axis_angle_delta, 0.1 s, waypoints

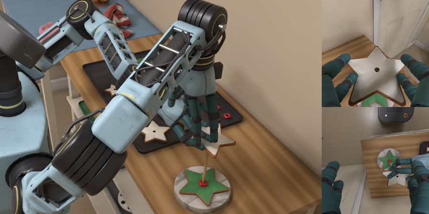R 399 -259 370, 0 0 -100, 0 100 0, 112, tips 19 -66 131, 19 66 131, -19 66 131, -19 -66 131. L 498 -158 228, 72 -47 -51, -54 -84 1, 80, tips 19 48 131, 19 -48 131, -19 -40 131, -19 46 131. Base. Camera 73 -852 912, 31 73 -61, 93 -37 4

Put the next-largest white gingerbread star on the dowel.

right position: 0.0 0.0 0.0; rotation: -0.66 -0.75 -0.05 0.1
left position: 0.0 0.0 -0.8; rotation: -0.52 0.80 -0.29 0.2; gripper: 8.0; thumb: 0.0 0.0 0.0; index: 0.0 0.0 0.0; middle: 0.0 1.4 -0.1; ring: 0.0 -1.4 0.0
base: 0.0 0.0 0.0
